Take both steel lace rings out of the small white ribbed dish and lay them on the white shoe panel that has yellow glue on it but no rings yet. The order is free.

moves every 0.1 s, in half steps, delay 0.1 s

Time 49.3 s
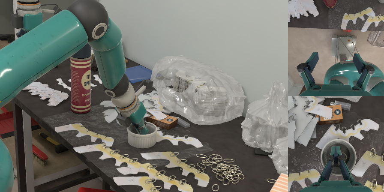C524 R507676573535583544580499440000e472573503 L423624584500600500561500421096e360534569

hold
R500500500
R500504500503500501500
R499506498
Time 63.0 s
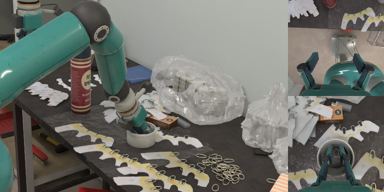C524 R508677573535580548582498443016e474574502 L423624584500600500561500421096e360534569

hold
hold
hold
R499498498
R499496498
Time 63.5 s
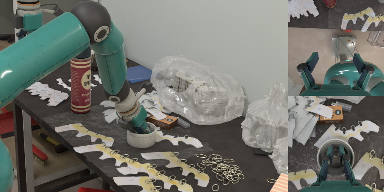C524 R508677573535580548582498443017e474574502 L423624584500600500561500421096e360534569

R500492500
R500488500
R498482501
R497480499
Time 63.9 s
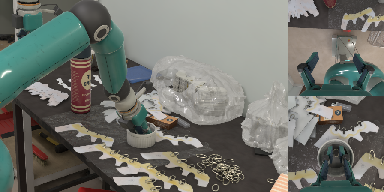C524 R508676573535580548582498443017e474573501 L423624584500600500561500421096e360534569

hold
R500494500
hold
hold
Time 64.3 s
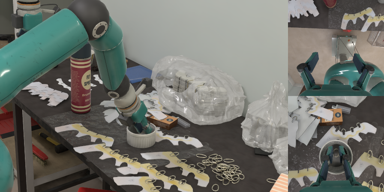C524 R508674573535580548582498443017e473571501 L423624584500600500561500421096e360534569

hold
R497478495501502502500
R494458492502502504500
R480438492
